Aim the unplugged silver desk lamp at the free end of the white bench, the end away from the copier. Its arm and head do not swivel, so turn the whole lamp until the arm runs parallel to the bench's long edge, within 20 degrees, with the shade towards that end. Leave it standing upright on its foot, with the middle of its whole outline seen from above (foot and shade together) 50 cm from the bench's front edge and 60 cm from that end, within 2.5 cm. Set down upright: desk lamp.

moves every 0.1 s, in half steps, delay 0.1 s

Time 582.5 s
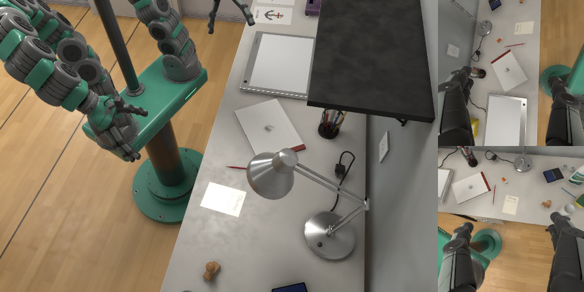C556 R434686391559581497494500400126t500425646i512574647m488574647e357624445 L500683500516581443407532520126t500575645i512426647m488426647e436624575

hold
R507500502498500501500t500506500i500494500m500494500
R518502504494500500500t500512500i500489500m500489500
R540502509487498499500t500511500i500489500m500489500
R563502513478496500500t500509499i500490499m500490499
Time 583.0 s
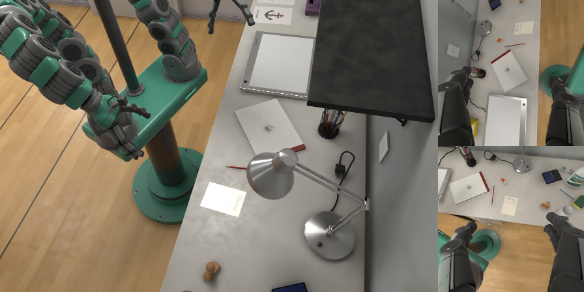C556 R436686392559581495494498400119t500431646i512567647m488567647e358623446 L500683500516581443407532520126t500575645i512426647m488426647e436624575

R581504516472494500500t500507500i500489500m500489500
R598506521468494499500t500506500i500489500m500489500
R607504522464494501500t500506500i500488500m500488500
R607504522463494503500t500506500i500489500m500489500
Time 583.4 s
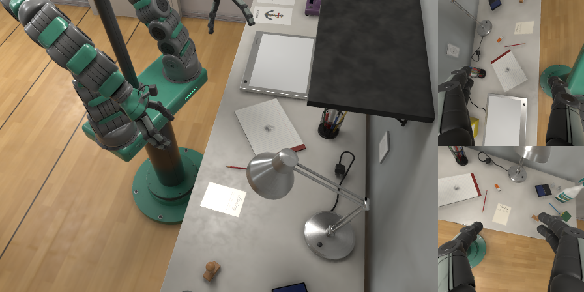C556 R453687395559579482498479402095t500442646i512554647m488554647e369622452 L500683500516581443408532520126t500575645i512426647m488426647e436624575

R606506520464494507500t500507500i500489500m500489500
R606508520467494508500t500508500i500488500m500488500
R607508517467494508500t500509500i500488500m500488500
R607510517466494513500t500509500i500495500m500495500
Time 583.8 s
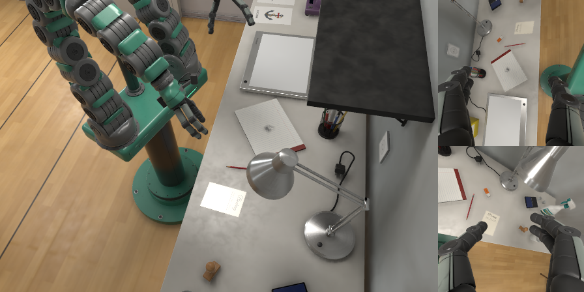C556 R480688399555575462505452413070t500451646i512538647m488538647e391622463 L500683500516581444408532520126t500575645i512426647m488426647e436624575

R608510515467496515500t500509500i500495500m500495500
R609510512467496515500t500509500i500496500m500496500
R611514510468496516500t500503500i500499500m500499500
R607516505468496516500t500509498i500491498m500491498
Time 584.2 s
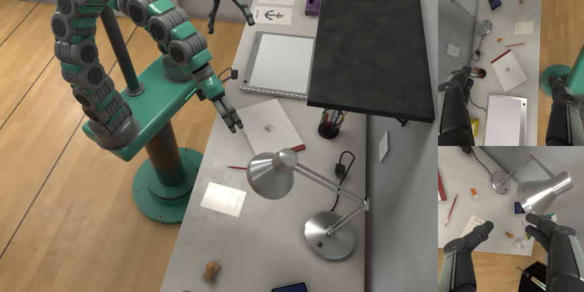C556 R503691401547570446515433427053t500462646i512532647m488532647e418629476 L500683500516581444408532520126t500575645i512426647m488426647e436624575

R603518500468496516500t500503500i500499500m500499500
R600520494466498517500t500503500i500498500m500498500
R596522487465498515500t500512498i500492499m500492499
R590526479467498515500t500502500i500502500m500502500
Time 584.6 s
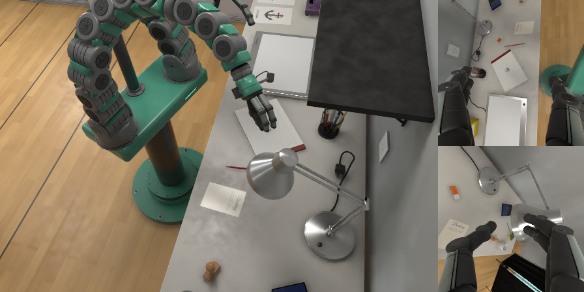C556 R523694401539562432525421443045t500466645i512529646m488529646e444644484 L500683500516581444408532520126t500575645i512426647m488426647e436624575

R585528470467500515500e583572477
R580528463465500515500e578562462
R574526457467500515500e572558454
R563520453468502512500i500501500m500501500e568556447
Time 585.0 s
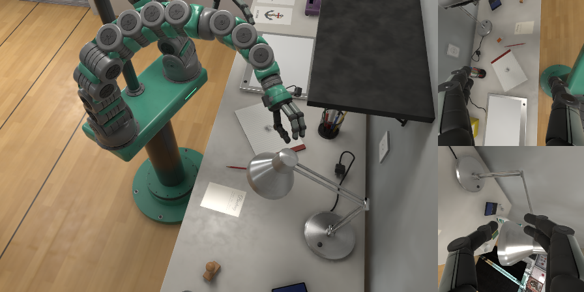C556 R541699395532547418535413464043t500469645i512530646m488530646e462660480 L500683500516581443408532520126t500575645i512426647m488426647e436624575

R557514453470502511500e559558441
R546512453473504512500e549558437
R538510454475504514500e544556434
R534506453477504513500e543548439
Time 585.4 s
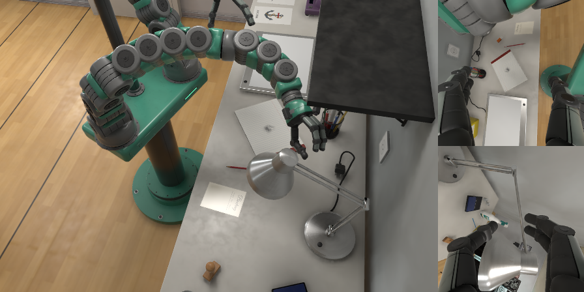C556 R555703383524529408545412484045t500469645i512530646m488531646e476672467 L500683500516581443408532520126t500575645i512426647m488426647e436624575

R531500452479504512500e544540447
R529500457483506511500e543534456
R520502469486504509500e534526470
R510502481491502505500e520516484
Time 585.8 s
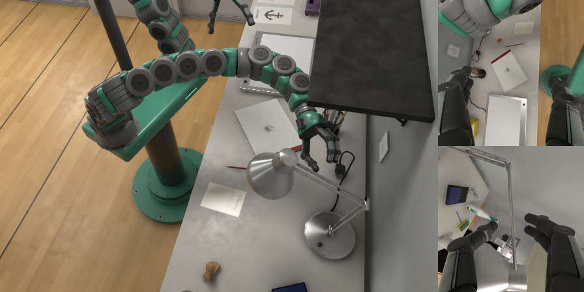C556 R561703373518518403552415494045t500469645i512531646m488531646e486681454 L500683500516581443408532520126t500575645i512426647m488426647e436624575

R503498492e507506495
hold
hold
R501504491t500502500i500499500m500499500
R504506482t500505500i500495500m500495500
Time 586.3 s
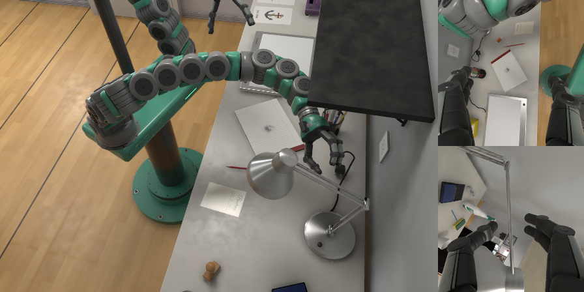C556 R562703372518516403554416496045t500469645i512531646m488531646e488683452 L500683500516581443408532520126t500575645i512426647m488426647e436624575

R505510468
R510512458t500505500i500495500m500495500
R512514453498500501500t500505500i500496500m500496500
R511512455t500505500i500496500m500496500
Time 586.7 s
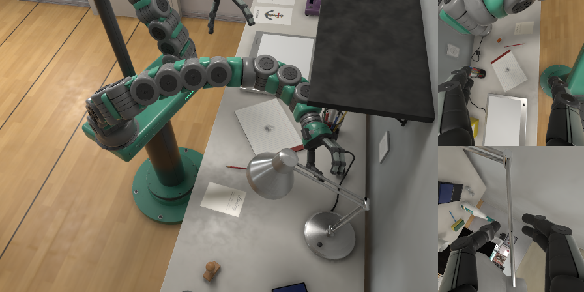C556 R563705365517516403554416496035t500474645i512526646m488526646e490685446 L500683500516581443408532520126t500575645i512426647m488426647e436624575

R507506467t500505500i500496500m500496500
R505502479t500505500i500496500m500496500
R503500490t500505500i500496500m500496500
Rt500505500i500496500m500496500
